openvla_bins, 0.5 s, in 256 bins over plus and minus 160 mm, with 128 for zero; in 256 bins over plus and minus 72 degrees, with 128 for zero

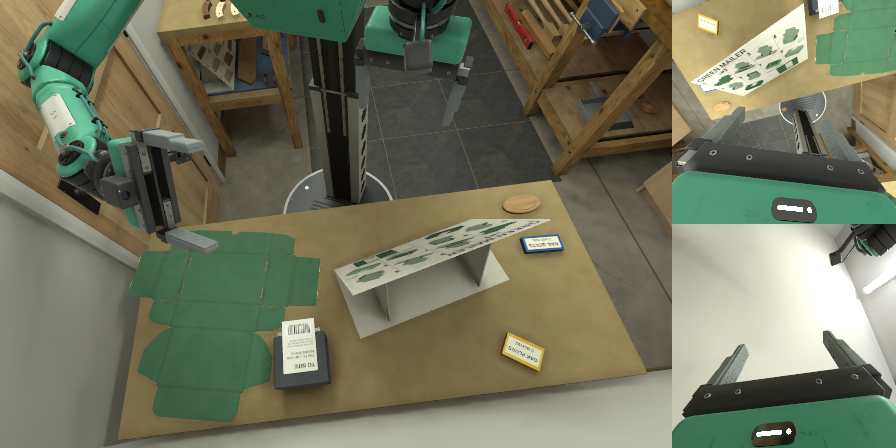R -157 -28 381, 86 23 -46, 2 -90 -43, 110. L 98 -167 475, 6 46 89, -94 -26 20, 110. Base. Camera 876, -6 -46 -89

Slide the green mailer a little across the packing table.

89 215 217 241 208 110 255 128 128 128 128 128 128 255 128 128 128
